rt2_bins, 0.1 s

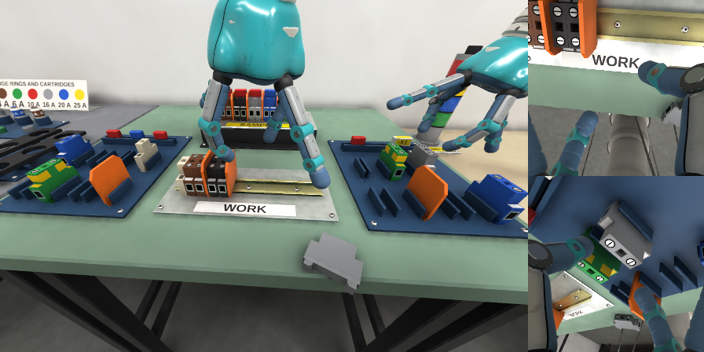R 487 -228 79, -1 34 -94, -100 -6 -1, 50, tips 0 -32 123, 97 0 108, 0 32 123, -97 0 108. L 366 54 105, 9 12 -99, 78 -62 0, 49, tips 0 31 123, 96 0 109, 0 -31 123, -96 0 109. Base. Head 7 36. Camera 164 11 206, 80 10 -59, 13 -99 0

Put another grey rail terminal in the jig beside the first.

0 128 128 128 128 128 128 153 128 128 128 128 128 128 128 128 128 128 128 128 124 120 124 126 131 98 156 128 128 128 128 128 128 128 128 128 128 128 128 128 128 128 128 128
